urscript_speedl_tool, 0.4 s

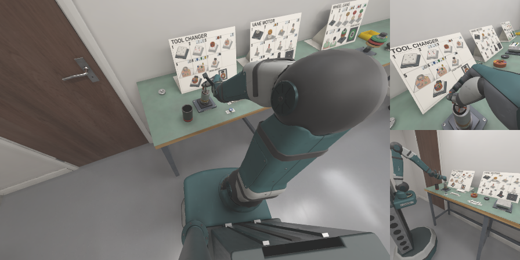R 50 476 579, -61 63 48, 61 0 79, 0, tips 16 39 124, 16 52 126, 7 44 63. Base. Camera 1483, 0 85 52, 100 0 0

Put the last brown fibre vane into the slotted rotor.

speedl(in_tool([-0.016, -0.004, -0.007, 0.08, -0.12, 0.14]), a=5)
rq_move(255)
set_thumb([0.000, 0.000, 0.000])
set_index([0.000, 0.000, 0.000])
set_middle([0.000, 0.000, 0.000])
set_base([0.000, 0.000, 0.000])
